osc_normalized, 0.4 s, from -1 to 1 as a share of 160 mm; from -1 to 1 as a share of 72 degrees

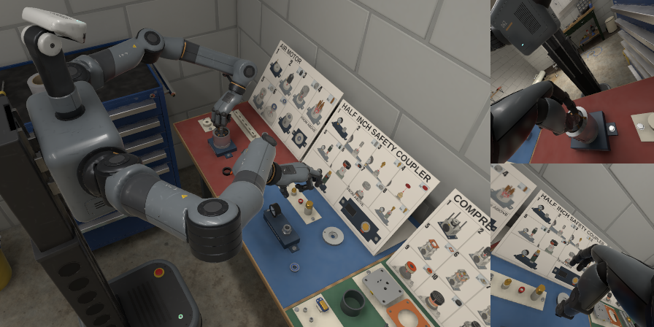R 555 -286 998, 33 -8 -94, 90 -26 34, 78, tips 17 -1 123, 28 94 125, 6 94 125, -13 40 67. L 533 169 924, -10 -2 -99, 93 35 -10, 0, tips 20 -44 122, 25 -59 123, 6 -44 75, -13 -40 67. Base. Camera 28 -845 1861, 36 60 -71, 86 -52 0

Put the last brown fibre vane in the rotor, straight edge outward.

[0.000, 0.000, 0.000, 0.000, 0.000, 0.000, -0.63, 0.000, 0.000, 0.000, 0.000, 0.000, 0.000, 0.000, 0.000, 0.000, 0.000, 0.000, 0.000, 0.003, -0.002, 0.000, 0.000, 0.001, -0.018, 1.00, 0.000, 0.000, 0.000, 0.000, 0.000, 0.000, 0.000, 0.000, 0.000, 0.000, 0.000, 0.000, 0.000, 0.000, 0.000]
